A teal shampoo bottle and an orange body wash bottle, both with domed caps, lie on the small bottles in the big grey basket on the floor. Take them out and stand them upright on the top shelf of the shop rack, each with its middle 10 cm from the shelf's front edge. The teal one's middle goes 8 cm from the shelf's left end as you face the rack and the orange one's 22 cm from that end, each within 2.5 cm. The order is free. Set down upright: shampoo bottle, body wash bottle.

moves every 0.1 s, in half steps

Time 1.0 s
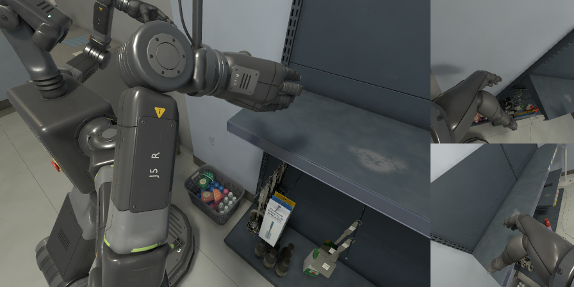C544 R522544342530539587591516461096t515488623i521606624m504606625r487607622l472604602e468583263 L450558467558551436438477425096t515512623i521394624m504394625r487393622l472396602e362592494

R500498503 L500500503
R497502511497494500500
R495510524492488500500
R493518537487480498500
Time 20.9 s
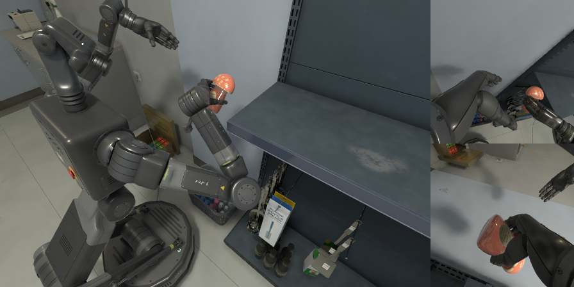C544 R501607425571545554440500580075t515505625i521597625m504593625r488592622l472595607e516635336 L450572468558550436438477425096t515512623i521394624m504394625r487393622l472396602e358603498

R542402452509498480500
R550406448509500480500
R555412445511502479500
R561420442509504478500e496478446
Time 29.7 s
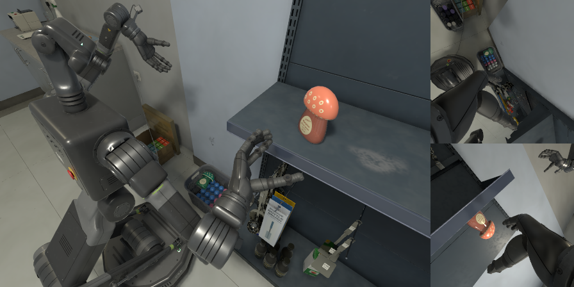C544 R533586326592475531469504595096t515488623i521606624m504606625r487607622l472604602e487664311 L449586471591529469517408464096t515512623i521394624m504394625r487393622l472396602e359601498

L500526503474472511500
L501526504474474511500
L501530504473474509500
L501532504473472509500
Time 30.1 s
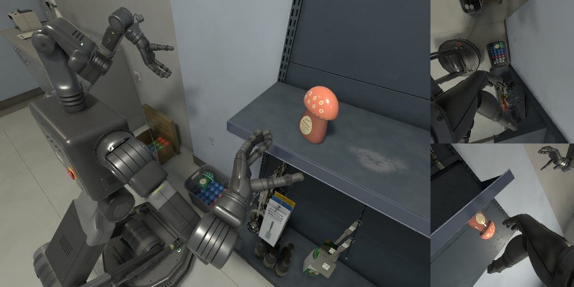C544 R533586326592475531469504595096t515488623i521606624m504606625r487607622l472604602e487664311 L450593472593531483530405490096t515512623i521394624m504394625r487393622l472396602e359602498

L501534504474472511500
L504536504474472511500
L504538504474472511500
L504540504476472509500
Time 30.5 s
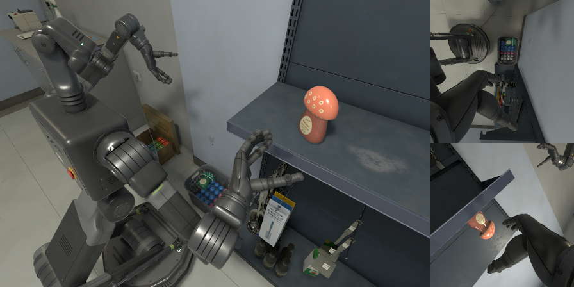C544 R533586326592475531469504595096t515488623i521606624m504606625r487607622l472604602e487664311 L451601473593537496537408514096t515512623i521394624m504394625r487393622l472396602e360605498

L505540506476472509500
L505544506476470509500
L505548506476470509500
L507552504476470509500
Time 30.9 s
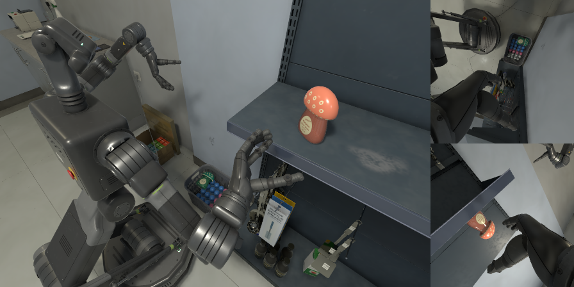C544 R533586326592475531469504595096t515488623i521606624m504606625r487607622l472604602e487664311 L452610474590542507538414534096t515512623i521394624m504394625r487393622l472396602e360609498

L508554506476470509500
L508556506476470509500
L507560507476470509500
L508566506476470509500
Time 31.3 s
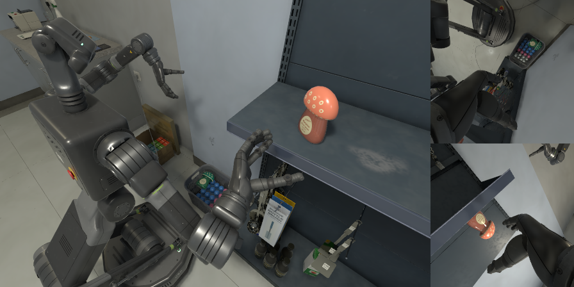C544 R533586326592475531469504595096t515488623i521606624m504606625r487607622l472604602e487664311 L454624476583552519533426559096t515512623i521394624m504394625r487393622l472396602e361614498

L508568506477470508500
L510572505477470508500
L510576505477470508500
L511580506477468508500
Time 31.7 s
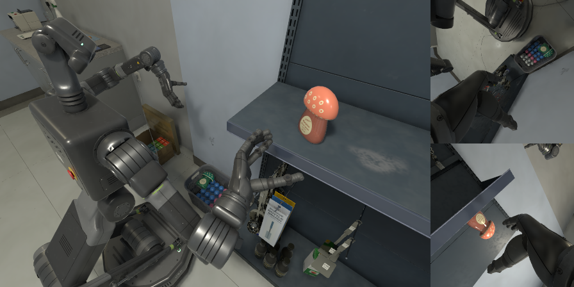C544 R533586326592475531469504595096t515488623i521606624m504606625r487607622l472604602e487664311 L456639477575560527522439576096t515512623i521394624m504394625r487393622l472396602e360622496

L510582507477468508500
L510586505477468508500
L510588505479468506500
L511590503479468506500
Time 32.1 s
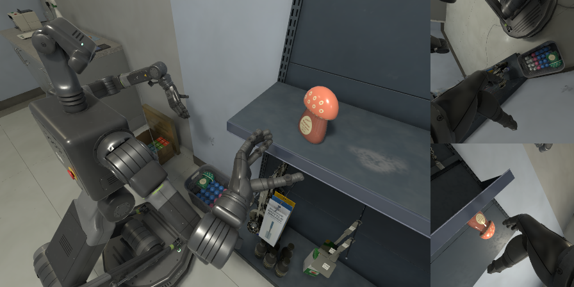C544 R533586326592475531469504595096t515488623i521606624m504606625r487607622l472604602e487664311 L458656478565568533508451587096t515512623i521394624m504394625r487393622l472396602e360631494

L511592503480468505500
L510596502480468505500
L508598500480468505500
L508598500480468505500
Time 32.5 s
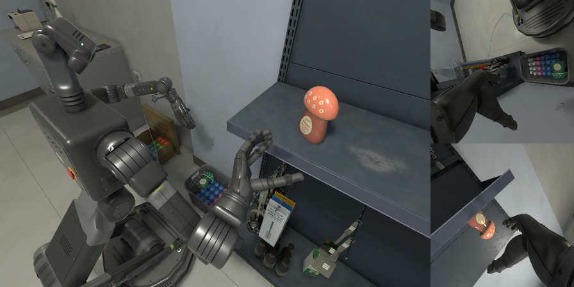C544 R534586326592475531469504595096t515488623i521606624m504606625r487607622l472604602e487664311 L460676479554576536489464593096t515512623i521394624m504394625r487393622l472396602e360640490

L508602500481466507500e502542479
L507604499481466507500e503542477
L509602497480466505500e505544473
L507604496481466504500
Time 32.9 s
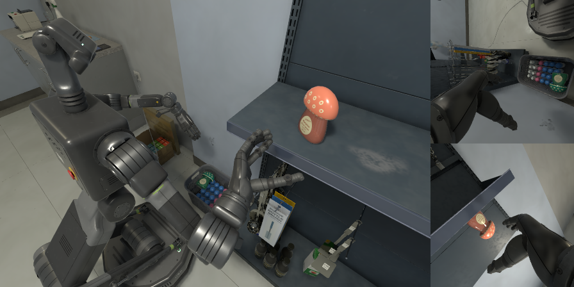C544 R534586326592475531469504595096t515488623i521606624m504606625r487607622l472604602e487665311 L462700478540584536465477591096t515512623i521394624m504394625r487393622l472396602e361649485

L507606496483466505500
L506608495483466505500
L506606495481466504500
L506602495483466502500
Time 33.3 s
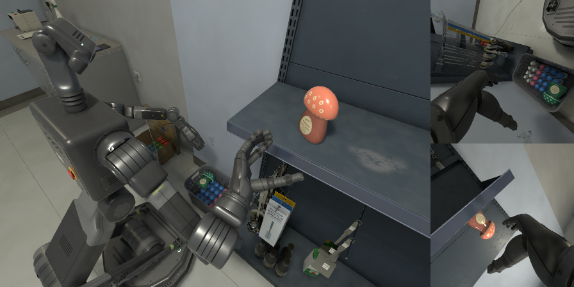C544 R534586326592475531469504595096t515488623i521606624m504606625r487607622l472604602e487664311 L463723477527590533444487582096t515512623i521394624m504394625r487393622l472396602e363659477

L504598496484468504500
L504588496487472504500
L503582494487474504500
L503572494489478502500
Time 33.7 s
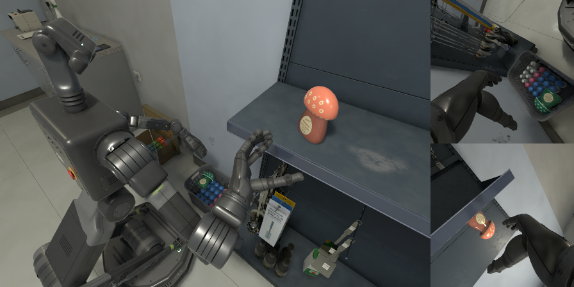C544 R533586326592475531469504595096t515488623i521606624m504606625r487607622l472604602e487664311 L464742476518594529429492570096t515512623i521394624m504394625r487393622l472396602e368666469

L502558496490480501500
L500534500494488500500
hold
L500498500500500500500
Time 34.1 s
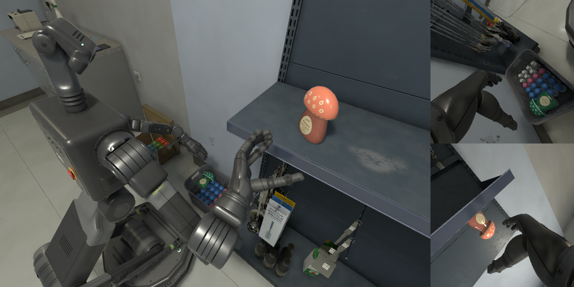C544 R533586326592475531469504595096t515488623i521606624m504606625r487607622l472604602e487664311 L464748475516595527424494565096t515512623i521394624m504394625r487393622l472396602e371669465

hold
L500498500
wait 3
R499500501
hold
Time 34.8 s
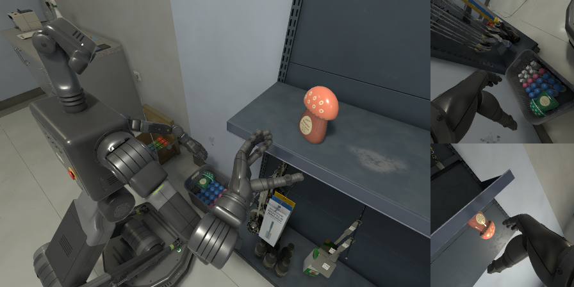C544 R534587326592475531469504595096t515488623i521606624m504606625r487607622l472604602e487665311 L464748475516595527424494565096t515512623i521394624m504394625r487393622l472396602e371669465

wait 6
R499498501
R500504503 L499506501
R500514503e501516501 L497518500e500518503
R500526503e503528497 L497530497e497536506
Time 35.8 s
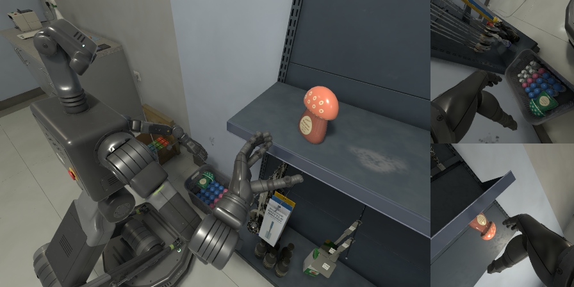C544 R534589326592475531469504595096t515488623i521606624m504606625r487607622l472604602e487666312 L464751475516595527424494565096t515512623i521394624m504394625r487393622l472396602e371670465

R501536504e506540495 L497542497499500501500e494552508
R501544504e503546497 L499546501e497558506
R501556504499500501500e501554504 L499558501e499564501
R500552503e504552504 L497556500e497562503
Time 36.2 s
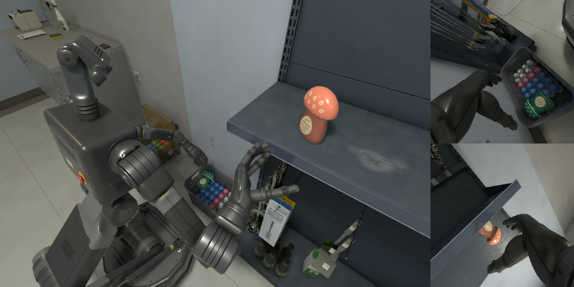C544 R534600327592476531469505595096t515488623i521606624m504606625r487607622l472604602e487676312 L463762475515595526424494565096t515512623i521394624m504394625r487393622l472396602e370682466

R499546501e507548502 L499550499e496560504
R499540501e508544500 L499542501500500500500e493558507
R499538501e510542499 L500538500e493558507
R499540501e510544499 L499542499e493560507
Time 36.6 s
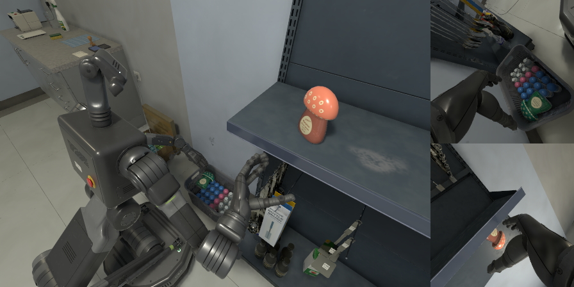C544 R535609327592476531469505595096t515488623i521606624m504606625r487607622l472604602e488685312 L463771474515595526424494565096t515512623i521394624m504394625r487393622l472396602e369694467

R499538501e513542499 L499540501e493560507
R499542501e513544499 L497544500499500501500e493564504
R499542501e513544499 L500542500e493566504
R499544501e514546500 L499544499e493568504
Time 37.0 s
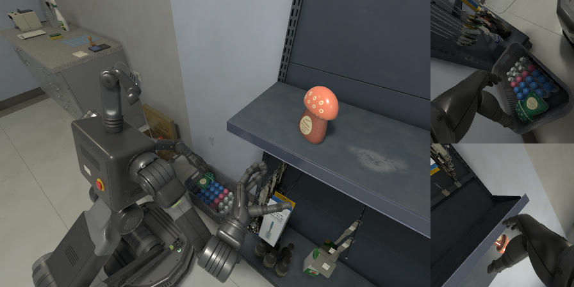C544 R535618327592476531469505595096t515488623i521606624m504606625r487607622l472604602e491695312 L463781474514596525424494565096t515512623i521394624m504394625r487393622l472396602e368707468

R497542500e516544499 L500542500e491568503
R497540500e516544499 L500544500e493568501
R497538500e517542498 L500540500e494568500
R496542498e517544500 L499540501e494570497
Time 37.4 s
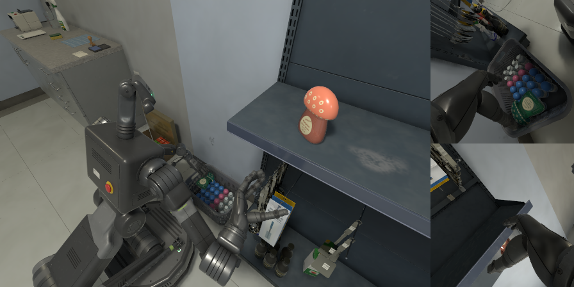C544 R535627327592476531469505595096t515488623i521606624m504606625r487607622l472604602e494704312 L463790474514596525424494565096t515512623i521394624m504394625r487393622l472396602e366721469

R496538498e520540501 L500536503e493570496
R496538498e521540499 L501536501501500499500e495572494
R494532497e524536499 L501532501e496572493
R495526494e527532497 L501524501501500499500e496572493
